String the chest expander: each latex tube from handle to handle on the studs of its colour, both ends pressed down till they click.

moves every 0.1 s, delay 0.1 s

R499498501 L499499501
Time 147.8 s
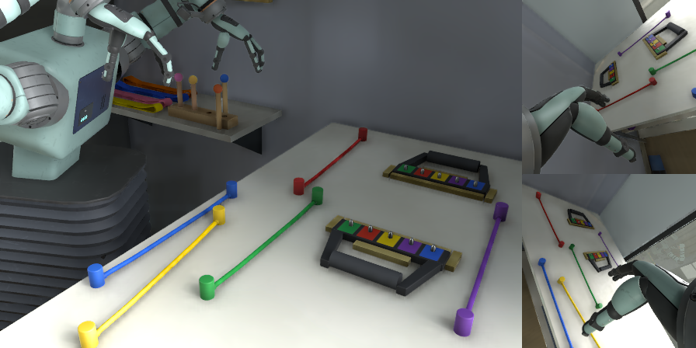C525 R455554455500600500599500485081t513490603i520589604m505590605e383546415 L490571542500600500401500515081t513510603i520411604m505410605e474532620

hold
Li501500500
Lm501500500
Li502500500m502500500
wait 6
Ri501500500
Rm501500500
Ri502500500m502500500
hold
hold
hold
hold
hold
B504498495
B515492482
B529485466
B539479453
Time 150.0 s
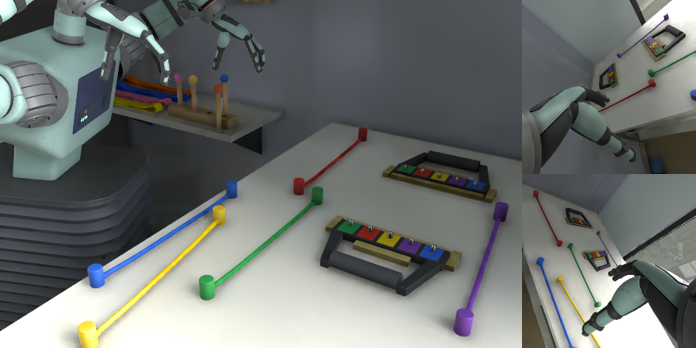C525 R454552451500600499598500481081t513490603i520589604m505590605e382546411 L492570536501600499402501519081t513510603i520411604m505410605e484533610

B545475446
B546474445
B542477450
B532482461
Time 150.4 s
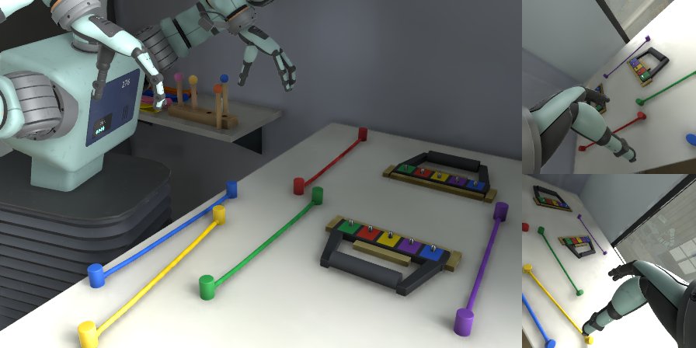C525 R457554421499600500594501465081t513490603i520589604m505590605e376546397 L508572500499600501406499535081t513510603i520411604m505410605e509532577

B519489476
L496496507
hold
hold
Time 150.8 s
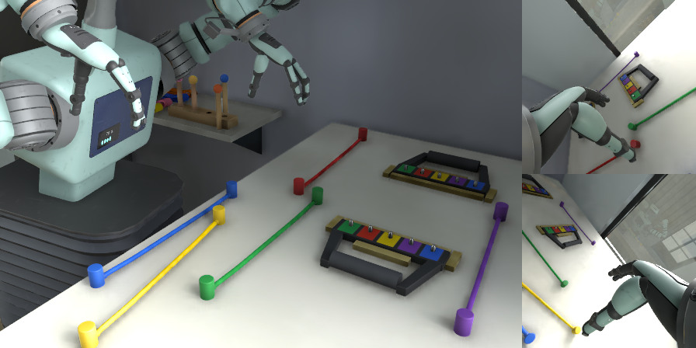C525 R454554412500600500591500459081t513490603i520589604m505590605e374546393 L510571487500600500409500541081t513510603i520411604m505410605e514532569

hold
hold
hold
hold
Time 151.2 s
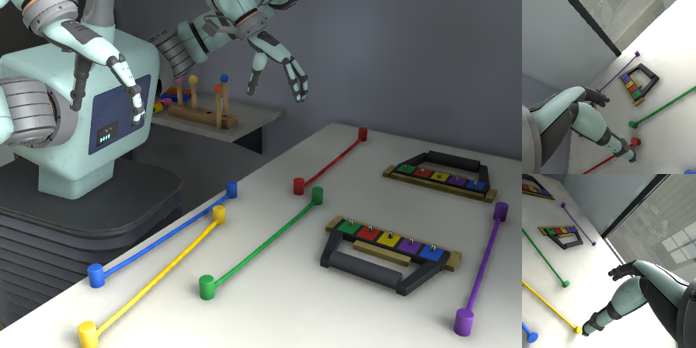C525 R454554413500600500591501460081t513490603i520589604m505590605e374546393 L510571488500600500409500540081t513510603i520411604m505410605e515532568

hold
hold
hold
R508503501500496500500t500504501i500493501m500496500 L506501501500501500500t500496501i500507501m500504500
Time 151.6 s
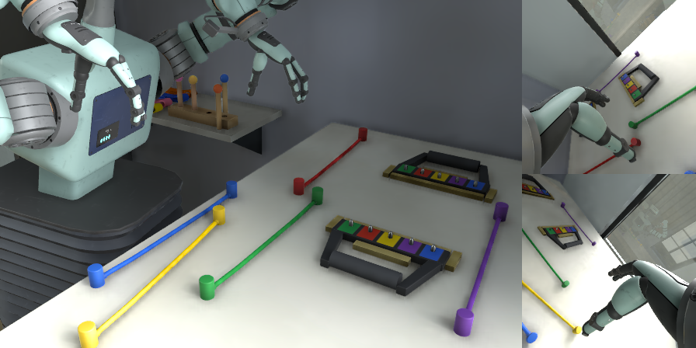C525 R454553413500600500591500460081t513490603i520589604m505590605e374546393 L510571488500600500409500540081t513510603i520411604m505410605e515532568

R517508502500491500500t500509501i500487501m500490500 L513503501500503500500t500491501i500513501m500510500
R524514503500487500500t500512501i500487500m500488500 L518507502500504500500t500488501i500513500m500512500
R528520503500485500500t500513500i500489500m500488500 L522510503500505500500t500487500i500511500m500512500
R529526503500484499500t500511500i500495500m500489500 L523515503499505500500t500489500i500505500m500511500
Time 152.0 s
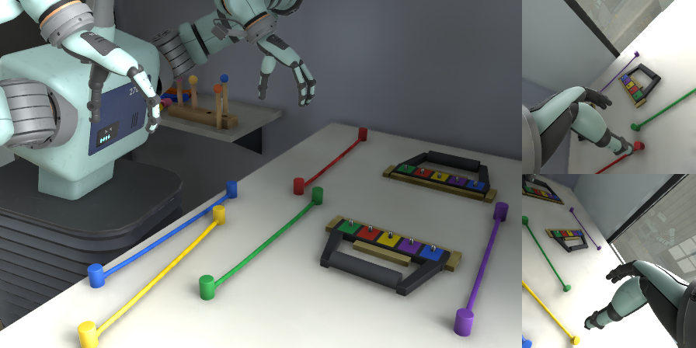C525 R462559413499600500597501474064t513500605i520575605m505579605e378545392 L517574488500600501411500545064t513500605i520425605m505421605e518539571

R529532503500484499500t500504500i500496500m500495500 L522520503499505500500t500496500i500504500m500505500
R526536503500486499500t500501500i500499500m500499500 L519524502500505499500t500499500i500501500m500501500
R522539503500488499500t500507500i500496500m500498500 L516526502500504499500t500493500i500504500m500502500
R517542502499490499500t500501500i500499500 L513529502500503500500t500499500i500501500
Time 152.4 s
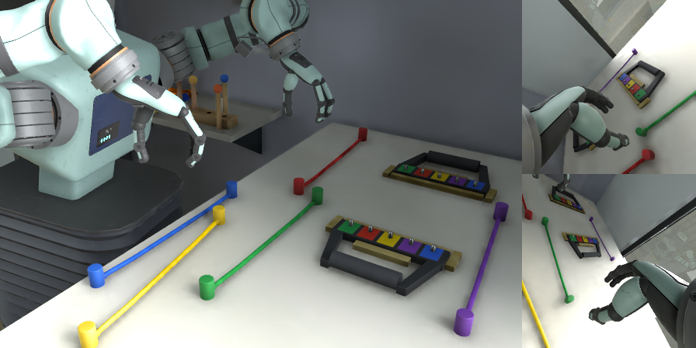C525 R476577414499600500600501499050t513508605i520570605m505572605e384546390 L527585489500600500415500552050t513492605i520430605m505428605e521550574

R514543502500492499500t500504500i500497500m500497500 L510532502500503500500t500496500i500503500m500503500
R511544502500494499500t500499500i500501500m500499500 L508533502t500501500i500499500m500501500
R508545502500495499500 L506534502499501500500
R505544502 L504535501499501500500
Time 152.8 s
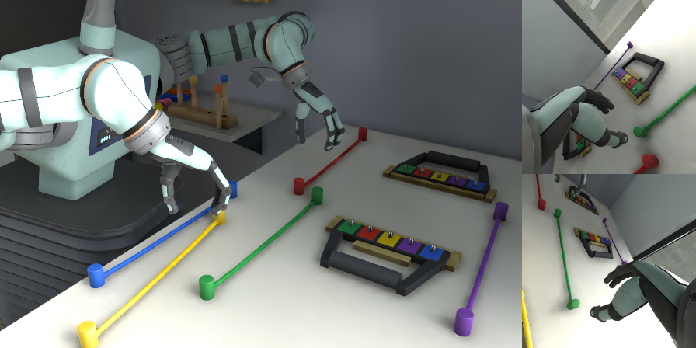C525 R481597414500600500600500509047t513510605i520569605m505569605e388549388 L531601489500600500416500555047t513490605i520431605m505431605e523560576

R503542501500498500500 L502533501
R501534501 L500527501
R500524501 L500520501
R499512501 L499509501
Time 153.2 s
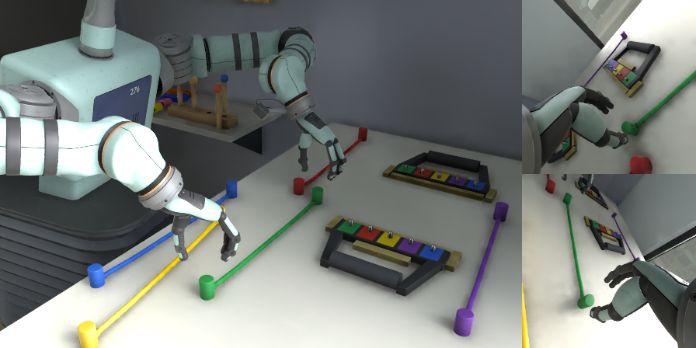C525 R483613414500600500599500511047t513509605i520570605m505569605e391553386 L532614489500600500417500555047t513491605i520430605m505431605e524568576

hold
hold
hold
hold
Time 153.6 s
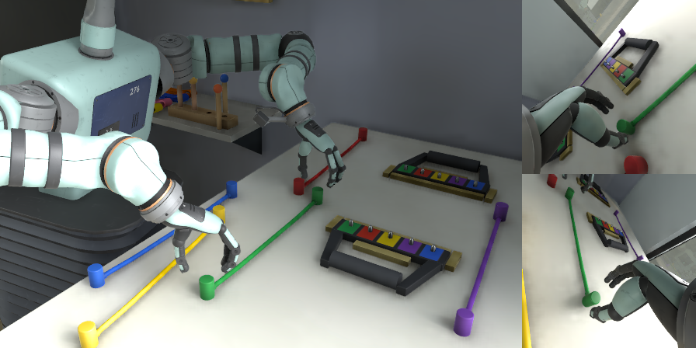C525 R482614414500600500599500511047t513509605i520570605m505569605e391553386 L532614489500600500417500555047t513491605i520430605m505431605e524569576

hold
R500497501
R499496502 L499497502
R499497502
hold
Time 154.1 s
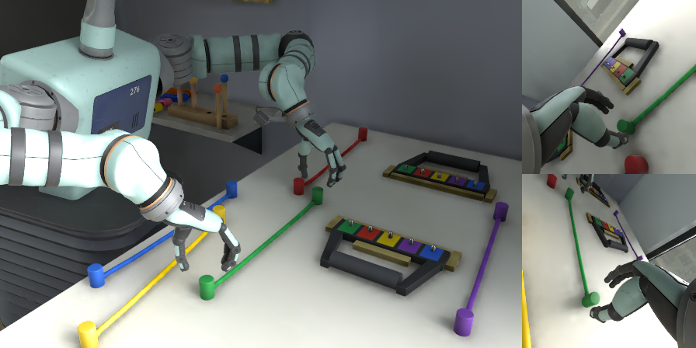C525 R482614414500600500599500511047t513509605i520570605m505569605e391553386 L532614489500600500417500555047t513491605i520430605m505431605e524569577

hold
R500509501t500503500i500497500m500497500 L500509501t500497500i500503500m500503500
R500518501t500508500i500492500m500491500e508503498 L500518501t500492500i500508500m500508500
R500519501499500500500t500512500i500488500m500488500 L500519501500501499500t500488500i500512500m500512500
R499514501t500511500i500488500m500488500 L499514501t500489500i500512500m500512500
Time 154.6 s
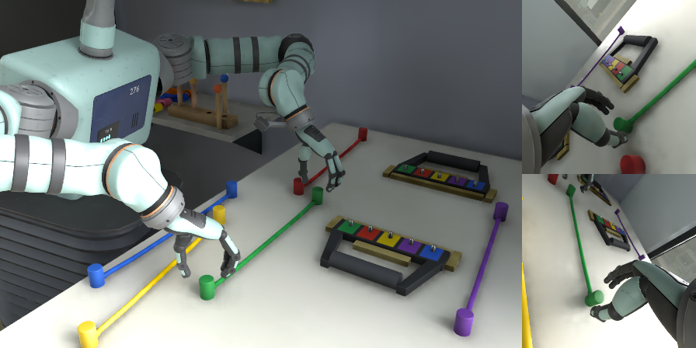C525 R483619414500600500599500511037t513514605i520564605m505564605e394554386 L532619489500600500417500555038t513486605i520436605m505436605e524573577

R498507501t500511500i500488500m500489500 L499507501500500500500t500489500i500512500m500511500
Rt500504500i500494500m500494500 L499501501t500497499i500502499m500502499
Ri500496500m500496500 Lt501486496i499506498m500507497
Rt501511496i499495498m500495497 Lt502475490i498511496m499512494
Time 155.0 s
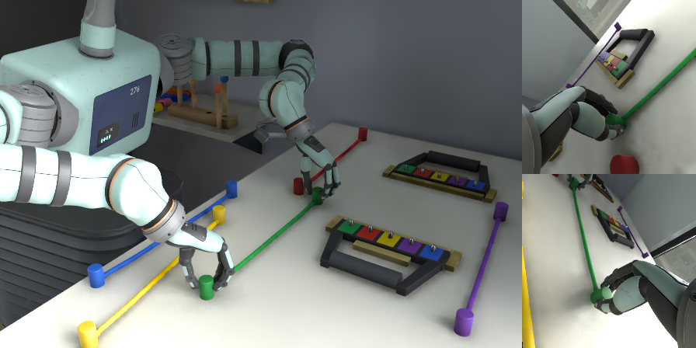C525 R482623414500600500599500511018t513522605i520554606m505553606e394555386 L532623489500600500417500556019t513477605i520446605m505445605e524574576

R500499501t502523491i498490496m500490495 Lt503470487i498515495m499516493
Rt503526489i498488495m499489494 Lt502478491i499511496m500512495
Rt502524490 Lt501482493i499509497m500511496
R499496501t502526490i498485495m499487494 L499496501
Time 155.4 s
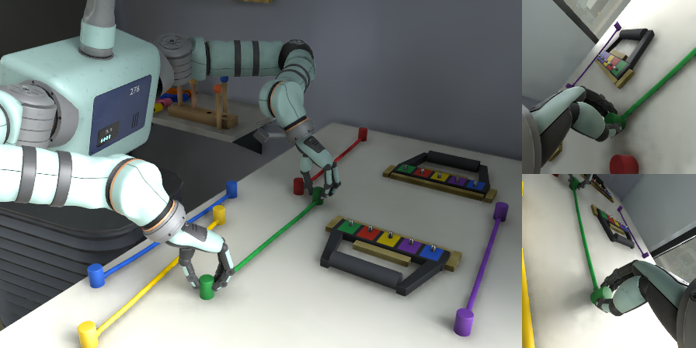C525 R483623414500600500599500511015t513525604i520553605m505552605e394555386 L532623489500600500417500556014t513474604i520448605m505446605e524574576

R500486502 L499486500
R501473503t503525490 L499473499
R502462504t503523491i497487495m500488495 L500462501t501483494m500510496
R506456506t502521492i497488495m500489495 L504456505
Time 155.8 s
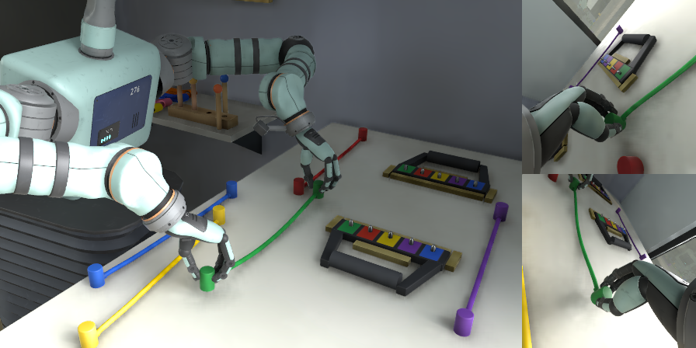C525 R483613415500600499599500511014t513525604i520553606m504552605e392552387 L532613489500600500417500556014t513474604i520448605m504446605e524568576

R517461513500498500500t502519493i498489496m501490496 L516462513t501484494i498508497
R529472522500497500500t502518494m501491496 L529473521
R537485526500497500500 L537484526
R539493528500497500500e550499504 L540493528t501480493i498509497m500511495
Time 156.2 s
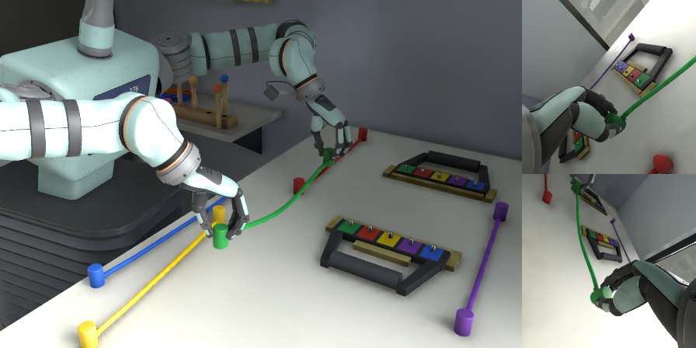C525 R493601421500600500599500514015t513525604i520553605m506552605e406551386 L542601495500600500417500556015t513474604i520448604m504446605e522562585

R539496528500496499500t501518494i498490497e550499508 L540497528t501477490i498511496m500513494
R539498528500496499500m499491496 L538497528t502474488i498512495m500514493
R538499529500497499500 L536498526
R538499529500497499500 L535499523i498513495
